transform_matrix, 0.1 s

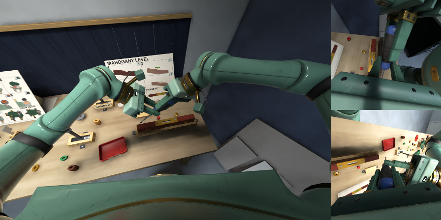R 361 -9 298, 0 66 -75, -40 68 61, 30. L 363 15 276, 0 -71 -70, -100 0 0, 26. Base. Head -4 54. Camera 108 -5 628, 58 -4 -81, -6 -100 0
right matrix: -0.918 -0.396 -0.003 0.361 -0.298 0.685 0.665 -0.009 -0.261 0.611 -0.747 0.298; gripper: 0.030
left matrix: -0.003 -1.000 0.002 0.363 -0.702 0.001 -0.712 0.015 0.712 -0.004 -0.702 0.276; gripper: 0.026
base: 0.000 0.000 0.000
head: -0.063 0.950

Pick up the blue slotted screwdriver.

right matrix: -0.918 -0.397 -0.004 0.360 -0.298 0.684 0.666 -0.008 -0.261 0.612 -0.746 0.298; gripper: 0.000
left matrix: -0.001 -1.000 0.003 0.363 -0.704 -0.001 -0.710 0.014 0.710 -0.003 -0.704 0.275; gripper: 0.000
head: -0.064 0.949
